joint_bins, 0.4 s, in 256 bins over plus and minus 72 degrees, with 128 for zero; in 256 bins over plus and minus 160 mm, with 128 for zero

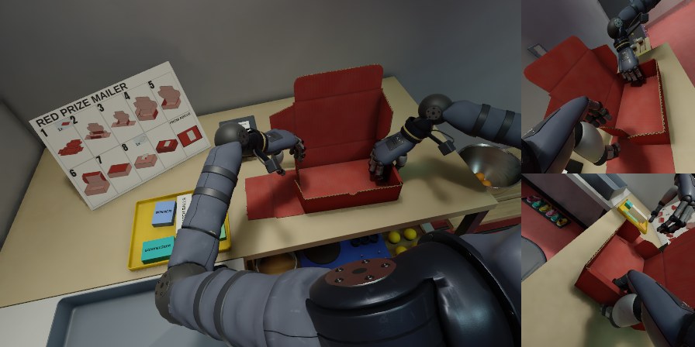R joints 41 32 -54 89 71 -69 -44, 501 -104 17, -2 -10 -100, 13 99 -10, 4, tips 17 41 123, 21 59 123, 5 60 124, -12 59 121, -27 65 109. L joints 39 42 -39 93 83 -63 -39, 554 160 121, 7 -16 -98, -40 90 -18, 44, tips 15 -19 124, 21 -77 125, 4 -77 125, -13 -78 122, -27 -80 110. Torso joints 731. Base. Camera 7 307 739, 66 -8 -75, -26 -96 -13

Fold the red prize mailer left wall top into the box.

123 132 136 131 140 133 119 0 128 128 128 128 128 128 128 128 128 128 128 128 128 128 128 128 126 143 91 160 116 76 163 128 133 128 128 122 128 128 122 128 128 122 128 128 123 128 129 128 128 128
